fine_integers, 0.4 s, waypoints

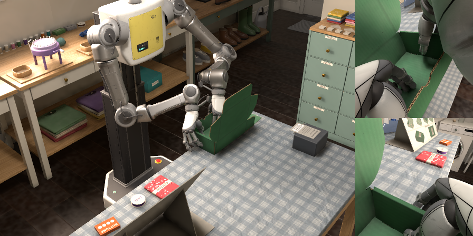R 564 -135 909, 43 14 -89, 14 -99 -8, 11, tips 16 35 133, 26 63 135, 6 62 134, -11 103 132. L 506 14 905, -21 -14 -97, -80 59 9, 85, tips 10 -1 134, 25 -101 135, 7 -104 134, -11 -103 130. Base. Camera 1544 -1327 2059, -57 61 -55, 74 67 -4
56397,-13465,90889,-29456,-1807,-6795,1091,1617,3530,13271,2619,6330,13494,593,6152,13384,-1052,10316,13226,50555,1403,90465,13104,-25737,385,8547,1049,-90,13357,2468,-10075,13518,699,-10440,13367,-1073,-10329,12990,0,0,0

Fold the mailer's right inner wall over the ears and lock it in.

56442,-13421,90031,-29467,-1841,-6639,31,916,6036,12297,2242,4588,12855,596,5008,12905,-1163,9713,13180,50058,1631,88628,13003,-25373,-155,8209,1049,-190,13357,2460,-10046,13492,634,-9870,13676,-1101,-10077,13128,-14,3,2
